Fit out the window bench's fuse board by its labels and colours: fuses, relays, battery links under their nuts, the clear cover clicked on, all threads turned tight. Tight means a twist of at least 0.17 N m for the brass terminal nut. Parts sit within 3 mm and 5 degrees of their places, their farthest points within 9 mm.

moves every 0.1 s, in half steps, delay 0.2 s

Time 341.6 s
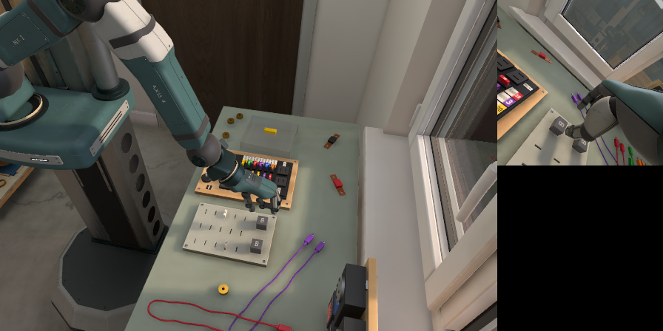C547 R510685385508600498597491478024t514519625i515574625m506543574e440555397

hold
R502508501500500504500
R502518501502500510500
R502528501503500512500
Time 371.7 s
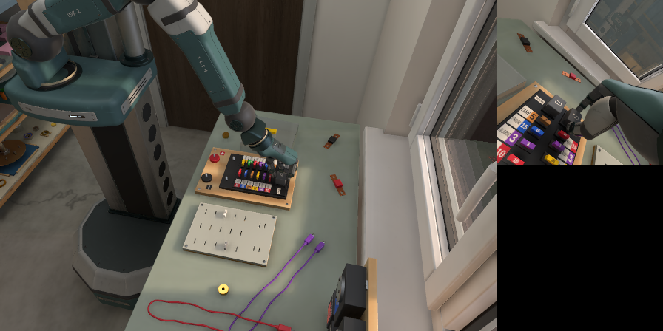C547 R525692420500600502597500476014t515525625i515565626m506544569e452563432

R500488500t500497500i500503500
R500484500t500495500i499505500
R498480499t500496500i500507500m500500502
R498476499t500499500i500504500
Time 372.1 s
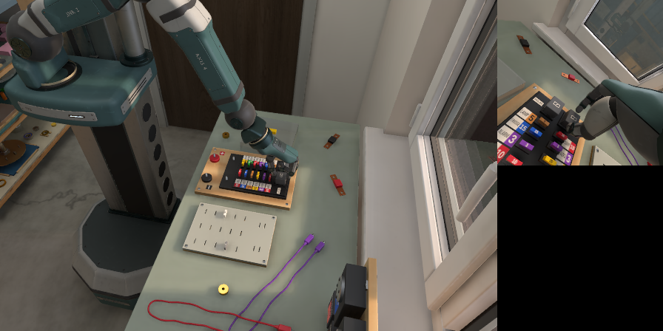C547 R525690420500600502597500476017t515523625i515567626m507544568e452562432

R497478501t500501500
R499482502t500502500m500500504
Rm500499503
Rm500500502
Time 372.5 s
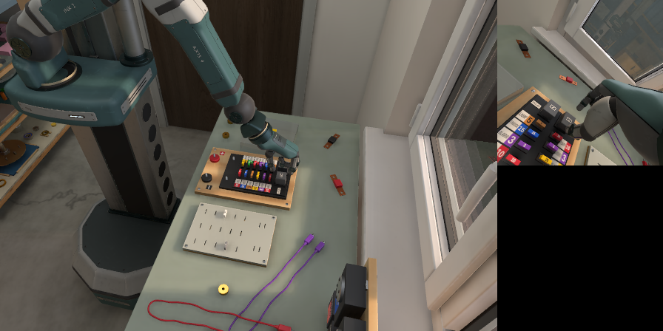C547 R525685420500600502597500476021t515521625i515572626m507544570e450559433

R500500500m499500502
hold
Rt500501500i500498500
R509500504504504500500i500498499
R519500511510510498500t500501500
R531500520515518496500
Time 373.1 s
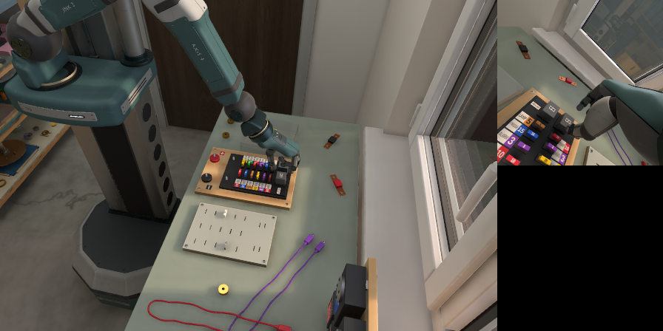C547 R525685420500600502597500476020t515522625i515572626m506543574e449558433

R539500526520522494500
R544500528522524490500
R547502532523526488500
R549502532523524488500
